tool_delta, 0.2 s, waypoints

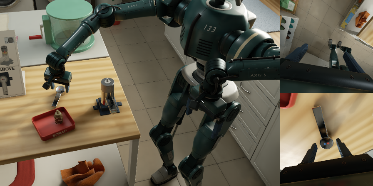R -309 980 1119, -6 96 29, -98 -10 14, 59. L 249 737 706, 0 100 0, -56 0 83, 110. Base. Camera 1023, 4 66 75, 100 -7 0

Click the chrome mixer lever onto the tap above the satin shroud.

R499500516499498500500 L500500500 B500500500
